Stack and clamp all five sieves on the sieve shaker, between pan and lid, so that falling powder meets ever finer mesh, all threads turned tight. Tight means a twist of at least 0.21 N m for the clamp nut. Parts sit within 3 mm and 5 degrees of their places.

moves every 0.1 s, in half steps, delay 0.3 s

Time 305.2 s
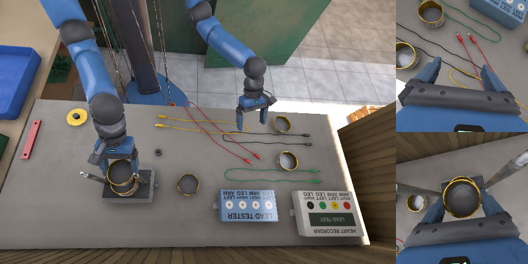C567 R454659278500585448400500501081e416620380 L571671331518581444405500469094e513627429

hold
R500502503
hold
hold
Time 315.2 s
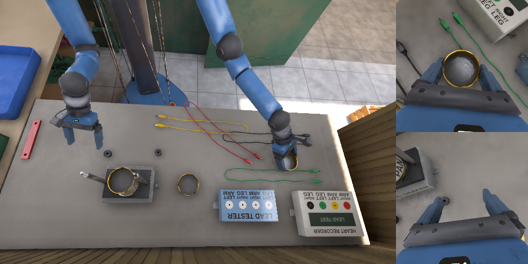C567 R412678308492581442401500514094e397667411 L615690299547574452429500429081e541630390

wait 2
L497472500
L490444499
L467430498500504500500
L438432498500510500500
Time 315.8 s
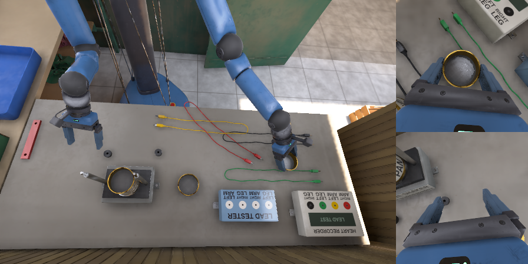C567 R412678308492581442401500514094e397667411 L615690299547574453429500429081e541629390

L410448495500514500500
L396468493500514500500
L392480492500514500500
L390482490500516500500
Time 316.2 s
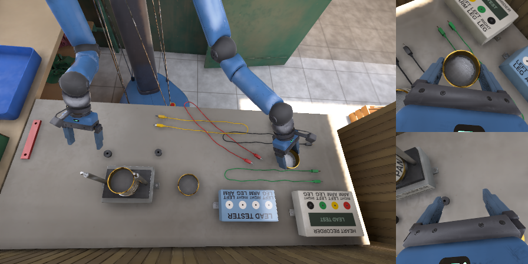C567 R412678308492581442401500514094e397667411 L608677299546574451427500432081e536637394

L389482492500516500500
L389480492500516500500
L389480492500516500500
L389480492500516500500
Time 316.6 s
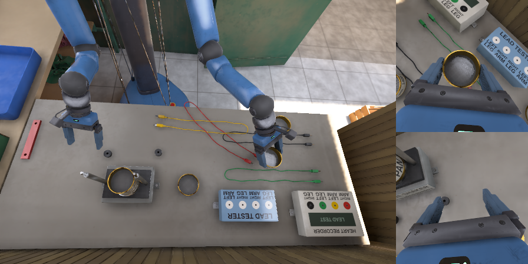C567 R412678308492581442401500514094e397667411 L585671297540574446420500441081e525646398

L389480492500516500500
L391480493500516500500
L392480492500516500500
L391482493500516500500
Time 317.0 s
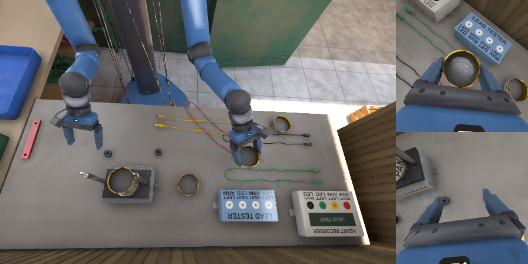C567 R412678308492581442401500514094e397667411 L560666296533574442413500450081e515651401

L391480493500516500500
L391480493501516501500
L391480493500516503500
L391478493499516501500
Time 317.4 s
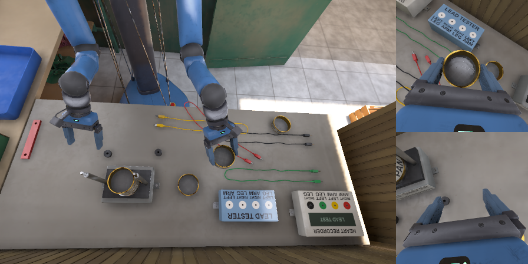C567 R412678308492581442401500514094e397667411 L536662295526574438408501461081e507653402

L391480493500516500500
L392480492500516500500
L391478493500516500500
L392480495500516500500
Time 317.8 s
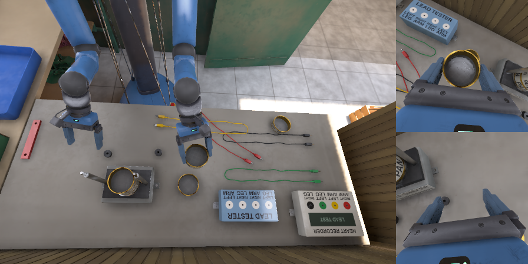C567 R412678308492581442401500514094e397667411 L511658293518574435404500473081e499653401

L391480493500514500500
L391480493500514500500
L391480496499516501500
L396480496499516501500
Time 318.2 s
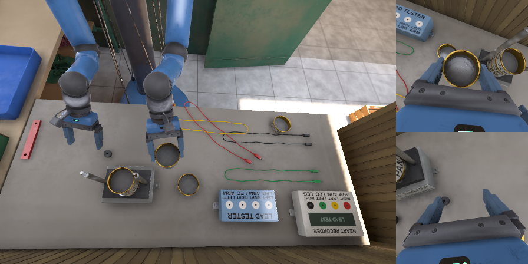C567 R412678308492581442401500514094e397667411 L487653292511574434401501485081e491651399

L412482496500514500500
L433486497500510500500
L464492498
hold
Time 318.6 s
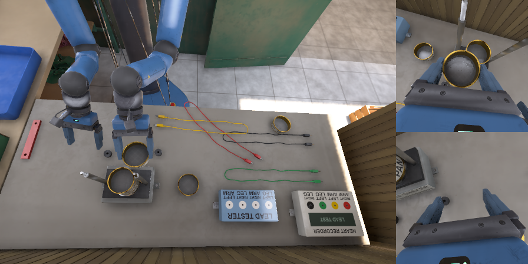C567 R412678308492581442401500514094e397667411 L463649291503574433400500496081e481647396

hold
L501498501
hold
hold
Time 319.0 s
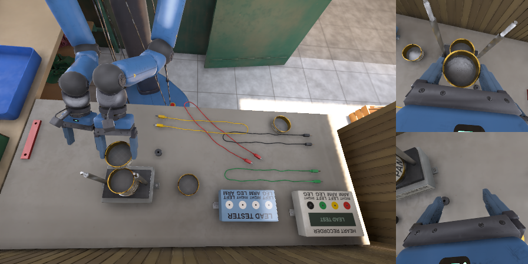C567 R412678308492581442401500514094e397667411 L454647290500574433400500500081e477645394

L500506479
L500512457
L500514443
L501518439
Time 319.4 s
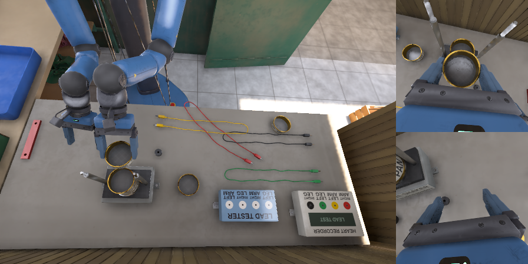C567 R412678308492581442401500514094e397667411 L454648290500574433400500500081e478645394

L503520446
L501522460
L500522479
L501520493
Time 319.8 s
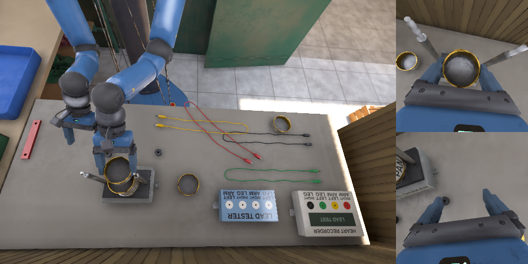C567 R412678308492581442401500514094e397667411 L454652277500574433400500500081e477639388

L500512500
hold
hold
L500504500501500501510
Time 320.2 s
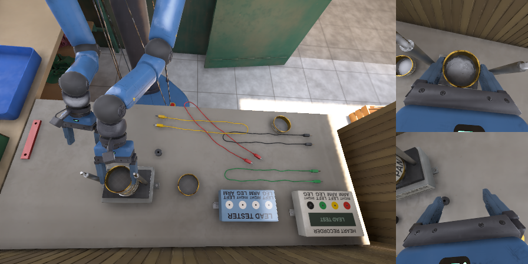C567 R412678308492581442401500514094e397667411 L454656273500574432400500500081e477636385

L500504500501500501506
hold
hold
hold
hold
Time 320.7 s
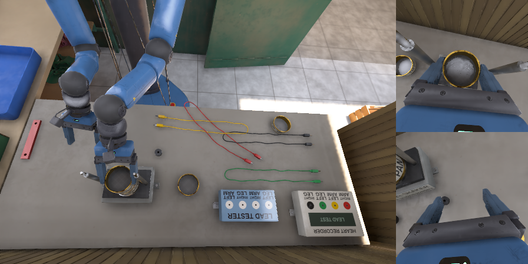C567 R412678308492581442401500514094e397667411 L454656273500574433400500500088e477636385

hold
hold
hold
L500490527
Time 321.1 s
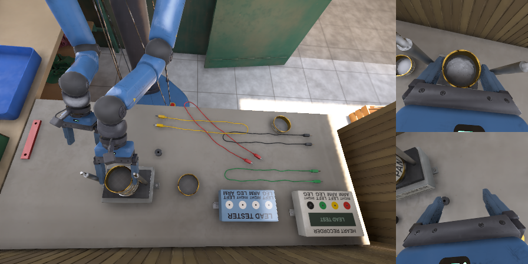C567 R412678308492581442401500514094e397667411 L454657273500574433400500500087e477636385

L500482554
L501478571
L509478577501500499507
L530496565501498499500
L553516545503494500500
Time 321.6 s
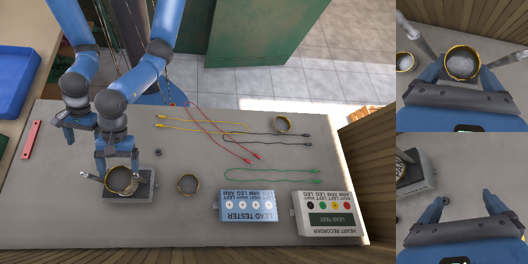C567 R412678308492581442401500514094e397667411 L454655278500574433400499500087e478640389

L577534528503490500500
L590546516503488500500
L594550503506488500500
L594548491506488500500
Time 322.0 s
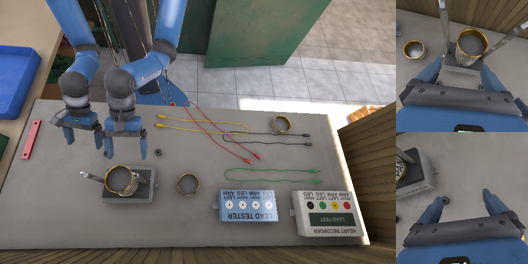C567 R412677308492581442401500514094e397667411 L460653292501575433400500498094e481649398

L591548479503488500500
L588548471503488500500
L586546464503488500500
L583544461503490500500
